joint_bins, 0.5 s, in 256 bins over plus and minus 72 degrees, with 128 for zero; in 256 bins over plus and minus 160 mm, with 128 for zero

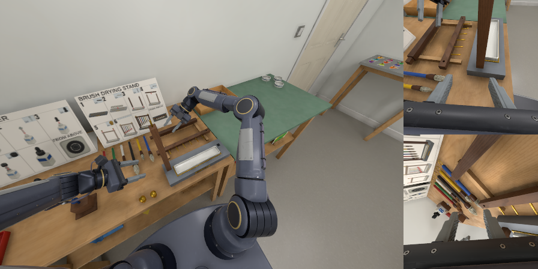R joints 19 56 34 61 3 74 35, 589 -85 971, -12 77 -63, -56 -58 -59, 45. L joints -7 15 -19 126 60 48 41, 395 102 978, 24 -78 -57, -97 -23 -10, 64. Torso joints 491. Base. Camera 44 -32 1502, 60 -27 -75, -41 -91 0

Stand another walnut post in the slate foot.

113 144 111 97 135 138 188 103 128 128 128 128 128 128 128 149 128 128 128 128
